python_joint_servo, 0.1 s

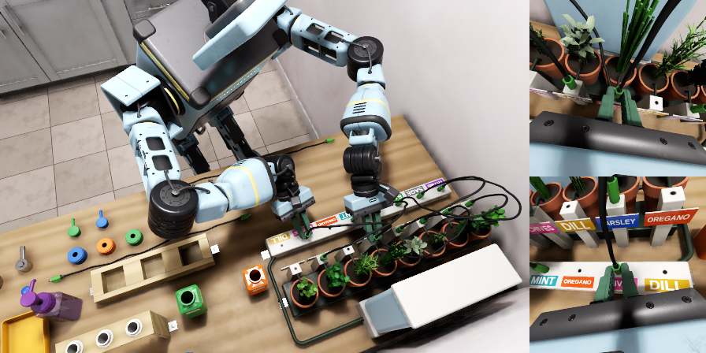R joints 133 29 -117 118 45 -82 114, 566 -148 918, 72 -18 -67, -25 -97 0, 13. L joints 127 8 -103 70 68 -45 50, 711 -52 984, 65 -34 -68, -46 -89 0, 13. Torso joints 387. Base. Camera 685 -471 1833, -31 36 -88, 73 68 2
right.servo_j([2.315, 0.505, -2.041, 2.061, 0.778, -1.424, 1.991])
right.gripper.move(0.013)
left.servo_j([2.220, 0.139, -1.800, 1.226, 1.183, -0.787, 0.864])
left.gripper.move(0.013)
torso.move(0.387)
base.move(0.000, 0.000, 0.000)

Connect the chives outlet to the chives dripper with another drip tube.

right.servo_j([2.318, 0.504, -2.040, 2.065, 0.776, -1.433, 1.994])
right.gripper.move(0.000)
left.servo_j([2.220, 0.142, -1.797, 1.227, 1.188, -0.788, 0.861])
left.gripper.move(0.000)
